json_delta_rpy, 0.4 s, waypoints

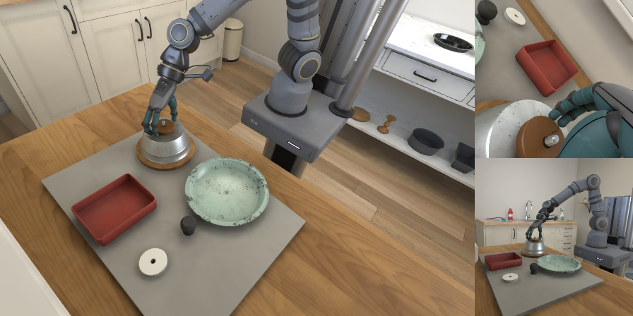R 465 -144 104, 0 0 -100, 99 14 0, 62, tips 13 1 105, 17 74 105, 3 77 105. Base. Camera 786 279 555, -59 -35 -73, -61 78 12

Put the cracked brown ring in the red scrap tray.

{"arm": {"position": {"x": 0.0, "y": 0.1, "z": -0.3}, "rotation": {"roll": 0.0, "pitch": -0.1, "yaw": 0.0}, "grip": 0.61, "thumb": {"thumb_x": -0.4, "thumb_y": 5.4, "thumb_z": -0.6}, "index": {"index_x": 0.0, "index_y": -8.5, "index_z": 0.0}, "middle": {"middle_x": 0.0, "middle_y": -8.0, "middle_z": 0.0}}, "base": {"forward": 0.6, "left": 0.2, "turn_left": 0.0}}
